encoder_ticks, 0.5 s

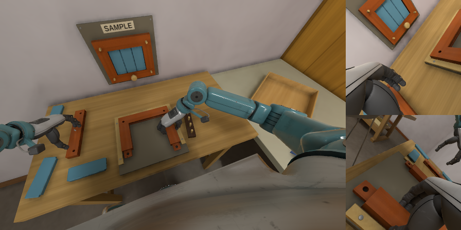R joints 40 41 -53 112 72 -68 -37, 376 -103 896, 2 -1 -100, 2 100 -1, 39, tips 14 19 124, 20 73 125, 4 73 125. L joints 20 53 -17 125 48 -76 20, 440 273 972, 0 -1 -100, -94 34 0, 75, tips 15 -2 124, 21 -92 126, 4 -92 125. Torso joints 358. Base. Camera 119 -24 1403, 54 -19 -82, -33 -94 0
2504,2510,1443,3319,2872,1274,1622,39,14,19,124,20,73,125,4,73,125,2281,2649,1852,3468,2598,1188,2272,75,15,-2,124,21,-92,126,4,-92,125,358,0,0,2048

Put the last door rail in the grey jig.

2526,2493,1448,3260,2900,1266,1577,24,17,53,113,20,50,118,5,60,121,2284,2647,1850,3464,2597,1187,2271,75,15,-2,124,21,-92,126,3,-92,125,358,0,0,2048
